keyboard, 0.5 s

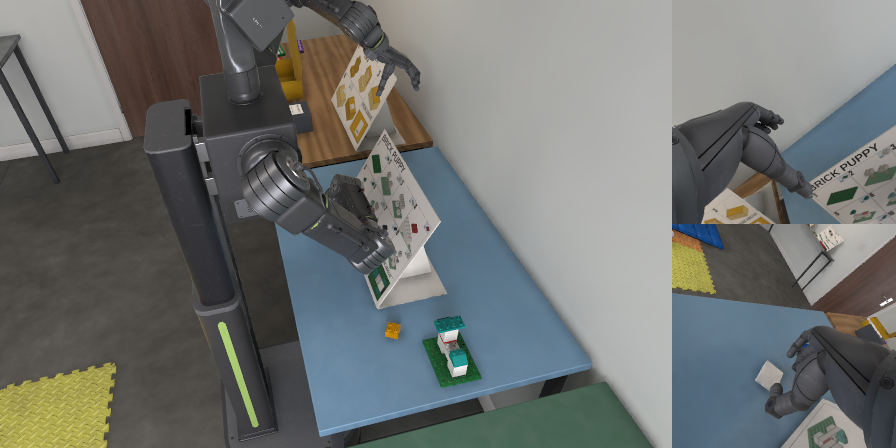R -102 996 1128, 0 100 0, -75 0 66, 27, tips 14 12 90, 13 66 91, 6 37 62, -9 34 55, -18 33 49. L 124 589 1170, 0 100 0, -97 0 -23, 81, tips 13 10 103, 18 -89 104, 3 -90 105, -11 -90 102, -24 -88 86. Base. Camera 1020, -4 66 75, 100 6 0

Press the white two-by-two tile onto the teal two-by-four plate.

R> d2 f23 s2 x1
